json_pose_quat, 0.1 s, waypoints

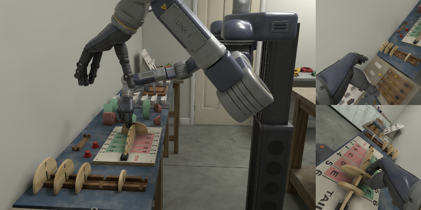R 501 -238 57, -4 7 -100, -1 100 7, 4, tips 14 37 124, 23 57 126, 7 57 126, -10 43 56, -22 41 51. L 411 459 421, 0 0 -100, -94 34 0, 96, tips 15 12 123, 21 -106 124, 4 -106 125, -13 -107 122, -28 -104 102. Base. Camera 238 1115 553, 8 -96 -27, -100 -9 -1
{"right": {"position": [0.501, -0.238, 0.057], "rotation": [0.020, 0.008, -0.999, -0.036], "gripper": 0.004, "thumb": [0.014, 0.037, 0.124], "index": [0.023, 0.057, 0.126], "middle": [0.007, 0.057, 0.126], "ring": [-0.010, 0.043, 0.056], "little": [-0.022, 0.041, 0.051]}, "left": {"position": [0.411, 0.459, 0.421], "rotation": [0.001, 0.574, -0.819, 0.002], "gripper": 0.096, "thumb": [0.015, 0.012, 0.123], "index": [0.021, -0.106, 0.124], "middle": [0.004, -0.106, 0.125], "ring": [-0.013, -0.107, 0.122], "little": [-0.028, -0.104, 0.102]}, "base": [0.000, 0.000, 0.000]}

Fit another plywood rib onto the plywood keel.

{"right": {"position": [0.501, -0.238, 0.049], "rotation": [0.014, 0.006, -0.999, -0.029], "gripper": 0.000, "thumb": [0.015, 0.049, 0.120], "index": [0.022, 0.051, 0.124], "middle": [0.005, 0.051, 0.123], "little": [-0.021, 0.041, 0.051]}, "left": {"position": [0.411, 0.460, 0.421]}}
